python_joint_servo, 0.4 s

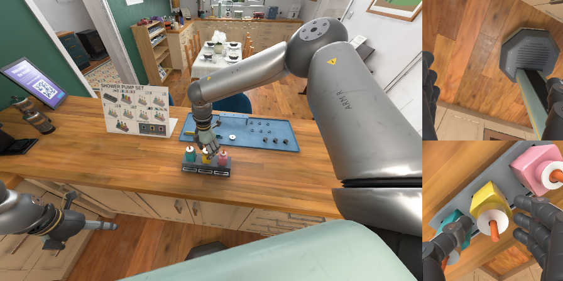R joints 114 12 -128 93 -59 24 -46, 535 -82 1059, -6 -3 -100, -81 -58 7, 49, tips 0 -34 145, 23 32 146, 0 33 147, -23 32 147. L joints 125 85 -134 143 -82 -6 -124, 299 361 1039, 0 0 -100, 0 -100 0, 126, tips 0 76 145, 23 -74 147, 0 -74 147, -23 -74 147. Torso joints 865. Base. Camera 132 -15 1589, 65 -15 -75, -22 -98 0
right.servo_j([1.985, 0.206, -2.232, 1.632, -1.022, 0.423, -0.806])
right.gripper.move(0.049)
right.move_thumb(0.000, -0.034, 0.145)
right.move_index(0.023, 0.032, 0.146)
right.move_middle(0.000, 0.033, 0.147)
right.move_ring(-0.023, 0.032, 0.147)
left.servo_j([2.183, 1.487, -2.341, 2.499, -1.436, -0.104, -2.156])
left.gripper.move(0.126)
left.move_thumb(0.000, 0.076, 0.145)
left.move_index(0.023, -0.074, 0.147)
left.move_middle(0.000, -0.074, 0.147)
left.move_ring(-0.023, -0.074, 0.147)
torso.move(0.865)
base.move(0.000, 0.000, 0.000)

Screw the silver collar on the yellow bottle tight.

right.servo_j([1.985, 0.197, -2.219, 1.657, -1.045, 0.375, -1.349])
right.gripper.move(0.024)
right.move_thumb(0.000, -0.021, 0.145)
right.move_index(0.023, 0.019, 0.146)
right.move_middle(0.000, 0.019, 0.147)
right.move_ring(-0.023, 0.019, 0.147)
left.servo_j([2.182, 1.486, -2.341, 2.498, -1.435, -0.104, -2.155])
